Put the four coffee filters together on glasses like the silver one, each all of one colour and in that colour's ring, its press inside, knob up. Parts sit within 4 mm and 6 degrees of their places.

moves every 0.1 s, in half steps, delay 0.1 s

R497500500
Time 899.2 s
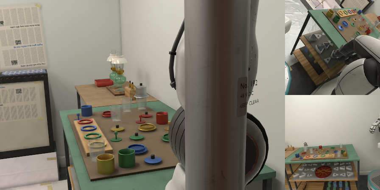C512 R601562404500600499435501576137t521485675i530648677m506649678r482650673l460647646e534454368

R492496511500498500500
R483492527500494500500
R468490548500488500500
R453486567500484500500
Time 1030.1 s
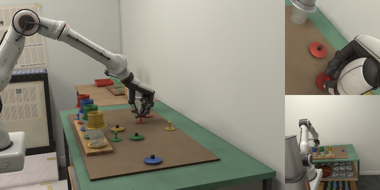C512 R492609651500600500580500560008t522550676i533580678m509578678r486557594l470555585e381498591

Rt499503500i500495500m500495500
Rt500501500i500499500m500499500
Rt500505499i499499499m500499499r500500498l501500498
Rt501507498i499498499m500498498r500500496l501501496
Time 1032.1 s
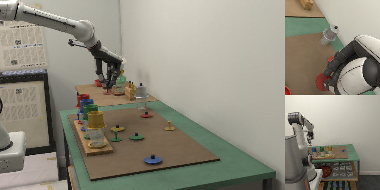C512 R450569647502600500562499578002t522553676i533578678m508574677r485560580l469559573e335487572

R401486494498484503500
R411498493499484502500
R432510496500488503500
R458518497499494504500
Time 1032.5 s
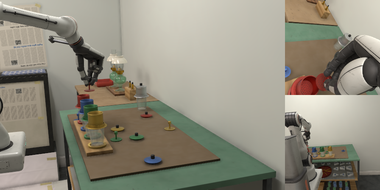C512 R432566645502600499553499585002t522553676i533578678m508574677r485560580l469559573e323489566

R480516501499496504500
R492508501
hold
R496502502
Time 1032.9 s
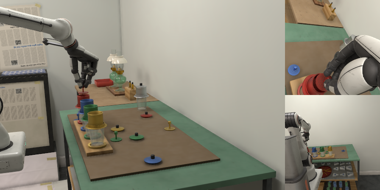C512 R426569645501600500551500586002t522553676i533578678m508574677r485560580l469559573e321489564

Ri499495498m500499500r500501499
hold
R497506500
R499512502497500500500
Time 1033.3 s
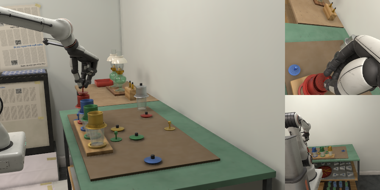C512 R426569645500600500551500586002t521553676i534577678m508574678r486561580l469559573e321489565

R498520503
R498526503
R496534502
R497538500
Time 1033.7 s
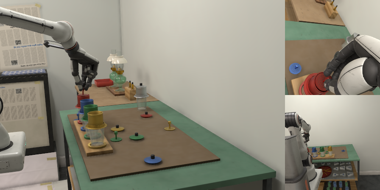C512 R427573645500600498551501586002t521553676i534577678m508574678r486561580l469559573e323489565

R497534500
R496520502
R496510502501500498500
hold
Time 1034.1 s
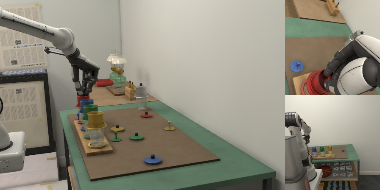C512 R426579645500600498551501586002t521553676i534577678m508574678r486561580l469559573e324489566

hold
R497500500500498500500t501505499i499496499
R497500500500496500500t500502500i500499500m500499500
R497498500500496500500t500499500i500501500m500501500
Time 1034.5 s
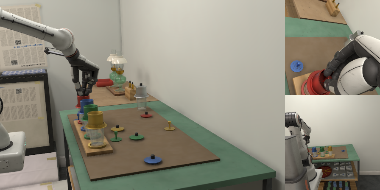C512 R426579645500600499550501587002t521553676i534578678m508575678r486561580l469559573e324489566

R496494502500496500500t500499500m500502500
R495482504t500498500i500502500m500502500
R492470511500498500500t500497500i500502500m500503500
R478470534500492500500t500494500i500507500m500508500r500499502l500499502
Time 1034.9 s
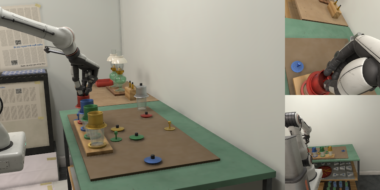C512 R426576645500600499548501588007t521551677i534580678m508577678r486561580l469559573e323489566

R465480556500486500500t500492500i500509500m500512500r500496504l500500504
R457506568500484500500t500495500r500497509l500499505
R457534568500484500500t500498500r500499506l502496506
R461568558500486500500r500500504l501497506
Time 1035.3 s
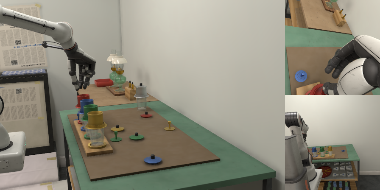C512 R419574657501600499538501592024t521543677i534589678m508588678r486557586l469558577e328488565

R469592547503488500500r500500503l501499505
R478602531503492500500r500500503l500500503
R487600518r500500503l501500503
R491582509r500500503
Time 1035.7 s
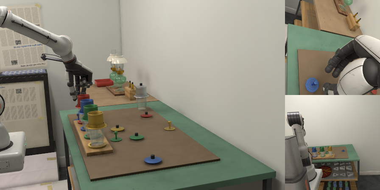C512 R414593666501600498531502595025t521543677i534589678m508589678r486557591l469555583e336487572

R496560502503500500500
R498532499
Rr500500501
hold
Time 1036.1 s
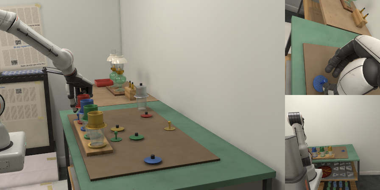C512 R414603667501600499531501595025t521543677i534589678m508589678r486557593l470555585e339487574

hold
R497518500t500503500i500496500m500497500
R497534500t500505500i500493500m500494500
R497534500t500505500
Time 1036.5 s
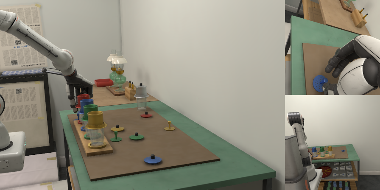C512 R414605667501600499531501595021t521545677i534587679m508587678r486557594l470555585e341487576

R499522502500500500500t500505500i500493499m501494499
R499510502t500504500i500493500m501494500
Rt500504500i500494500m500495500
R497502500t500505500i499494500m500495500
